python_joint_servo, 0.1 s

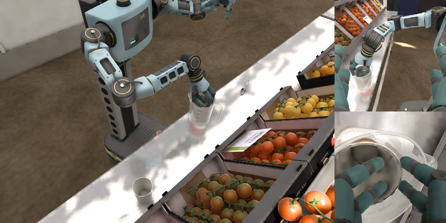R joints 71 28 -76 100 -130 86 -118, 546 -59 124, 44 2 -90, 89 10 44, 19, tips 18 -15 131, 19 20 132, -19 18 131, -19 -12 130. L joints 44 55 -6 98 -39 92 -134, 412 214 431, -11 -98 -18, -99 10 5, 112, tips 19 66 131, 19 -66 131, -19 -66 131, -19 66 131. Torso joints 742. Camera 809 -788 907, -37 56 -75, 84 55 0
right.servo_j([1.237, 0.483, -1.333, 1.744, -2.264, 1.503, -2.054])
right.gripper.move(0.019)
right.move_thumb(0.018, -0.015, 0.131)
right.move_index(0.019, 0.020, 0.132)
right.move_middle(-0.019, 0.018, 0.131)
right.move_ring(-0.019, -0.012, 0.130)
left.servo_j([0.766, 0.954, -0.104, 1.711, -0.677, 1.601, -2.340])
left.gripper.move(0.112)
left.move_thumb(0.019, 0.066, 0.131)
left.move_index(0.019, -0.066, 0.131)
left.move_middle(-0.019, -0.066, 0.131)
left.move_ring(-0.019, 0.066, 0.131)
torso.move(0.742)

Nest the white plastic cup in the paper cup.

right.servo_j([1.299, 0.480, -1.291, 1.755, -2.201, 1.570, -2.065])
right.move_ring(-0.019, -0.013, 0.131)
